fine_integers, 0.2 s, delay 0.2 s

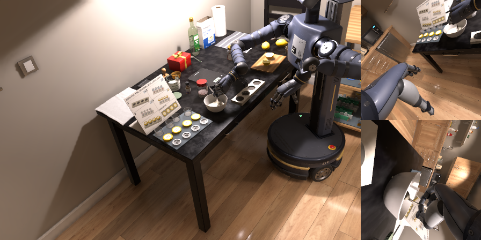R 674 29 848, 81 -39 -44, 43 90 -1, 0, tips 18 39 106, 19 51 108, 7 45 62, -10 43 56, -22 42 51. L 430 400 940, 0 0 -100, -99 17 0, 96, tips 15 12 123, 21 -106 124, 4 -106 125, -13 -107 122, -28 -104 102. Base. Camera 1097 1496 1875, -11 -78 -61, -96 25 -15
67374,2916,84827,4368,19942,-2895,0,1765,3936,10563,1944,5069,10764,653,4538,6229,-1050,4295,5622,-2207,4192,5107,43050,39982,93980,20227,-24032,25,9600,1512,1200,12309,2107,-10568,12423,400,-10622,12529,-1251,-10688,12155,-2813,-10440,10220,0,0,0

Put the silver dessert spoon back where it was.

71868,967,84763,4376,19962,-2936,5,1954,5224,9767,2154,3928,10021,650,4543,6225,-1019,4287,5646,-2166,4143,5165,43048,39987,93980,20234,-24035,16,9600,1512,1200,12309,2107,-10568,12423,400,-10622,12529,-1251,-10688,12155,-2813,-10440,10220,-1,0,0
